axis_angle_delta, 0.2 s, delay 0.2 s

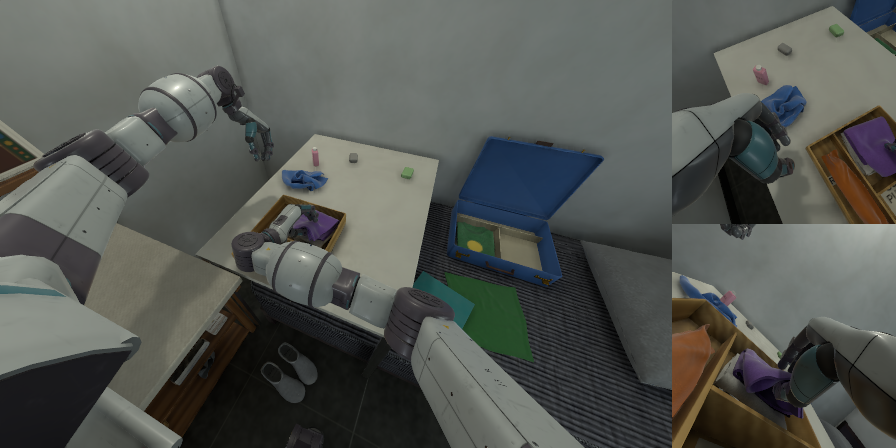R 626 317 88, 57 -33 -75, 79 -2 61, 24, tips 21 36 153, 29 81 155, 6 80 155. L 771 577 220, -46 -27 -85, -89 17 42, 23, tips 21 -36 153, 30 -79 154, 6 -79 154. Base. Head 22 49. Camera 173 29 690, 61 25 -75, 37 -93 0

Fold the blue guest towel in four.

right position: -2.2 -0.2 1.0; rotation: -0.03 0.22 0.98 6.3; gripper: 2.4; thumb: 0.0 0.0 0.0; index: 0.0 0.0 0.0; middle: 0.0 0.0 0.0
left position: 0.0 0.0 0.0; gripper: 2.2; thumb: 0.0 0.0 0.0; index: 0.0 0.0 0.0; middle: 0.0 -0.1 0.0
base: 0.0 0.0 0.0
